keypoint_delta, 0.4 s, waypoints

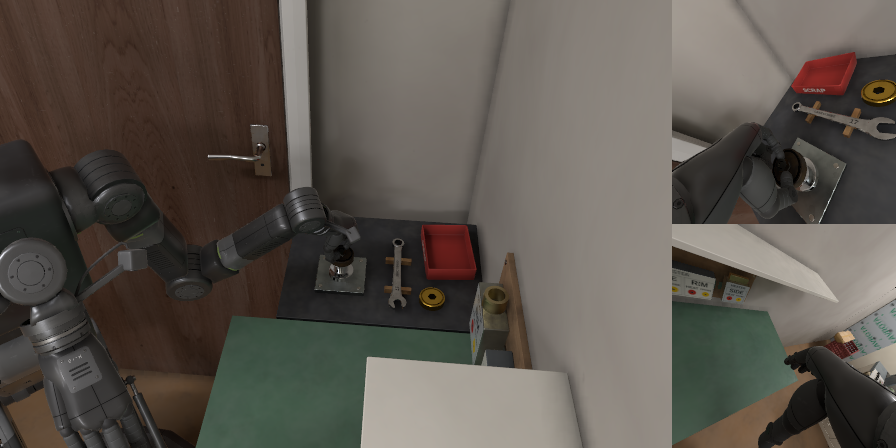R -252 681 380, 0 100 0, 57 0 -82, 96, tips 15 -12 123, 21 106 124, 4 106 125, -13 107 122, -28 104 102. L 13 985 977, 0 100 -1, -57 -1 -82, 10, tips 17 -29 106, 18 -64 108, 7 -45 63, -10 -43 56, -22 -42 51. Base. Camera 1059, 0 68 74, 100 0 0

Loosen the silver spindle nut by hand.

R499500501 L501500501484499524519499477t500503500i499496500m500501510r500502507l500502505
